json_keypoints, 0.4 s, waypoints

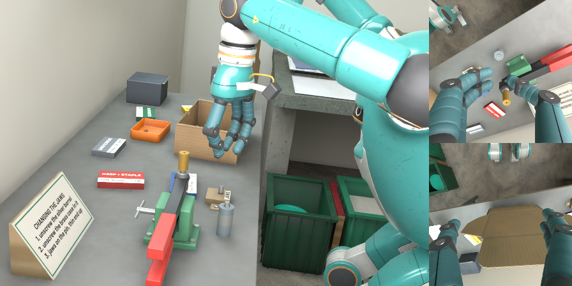R 364 -76 279, 0 0 -100, 0 100 0, 126, tips 0 -75 146, 12 74 147, -12 74 147. L 399 420 167, 1 0 -100, 39 92 0, 20, tips 0 18 144, 12 -20 145, -12 -18 146. Base. Camera 261 1222 480, 18 -92 -35, -97 -23 10
{"right": {"points": [364.3, -76.0, 399.2, 364.1, -148.9, 279.2, 364.4, -2.8, 279.3], "thumb": [0.0, -74.9, 145.6], "index": [11.5, 73.6, 146.7], "middle": [-11.5, 73.6, 146.7]}, "left": {"points": [398.1, 420.8, 287.4, 406.9, 438.9, 167.4, 391.0, 401.8, 167.4], "thumb": [0.0, 18.4, 143.9], "index": [11.5, -19.7, 145.5], "middle": [-11.5, -18.5, 145.7]}, "base": [0.0, 0.0, 0.000]}

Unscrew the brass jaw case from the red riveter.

{"right": {"points": [364.2, -75.9, 399.3, 364.1, -148.8, 279.2, 364.4, -2.8, 279.4]}, "left": {"points": [450.5, 412.6, 303.3, 473.8, 419.9, 183.5, 428.7, 404.4, 183.2], "thumb": [0.0, 23.3, 145.5], "index": [11.5, -21.9, 146.1], "middle": [-11.5, -22.0, 146.3]}}
